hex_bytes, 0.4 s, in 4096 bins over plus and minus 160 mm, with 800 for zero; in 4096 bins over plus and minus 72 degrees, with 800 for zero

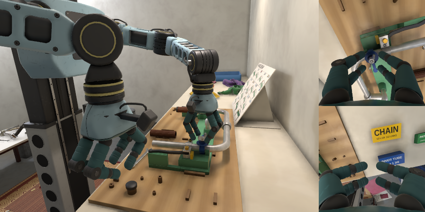R -88 201 300, -1 100 0, -55 0 -84, 15, tips 19 -15 109, 19 16 109, -19 15 109, -19 -15 109. L 117 254 561, -1 100 0, -83 -1 56, 27, tips 19 22 131, 19 -22 131, -19 -22 131, -19 22 131. Base. Camera 364, -2 26 96, 100 6 0

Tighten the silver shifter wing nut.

800800800800800800DD280080080080080080080080080080080080080F7FC7FC8067FC312BF5800800800800800800800800800800800800800800800
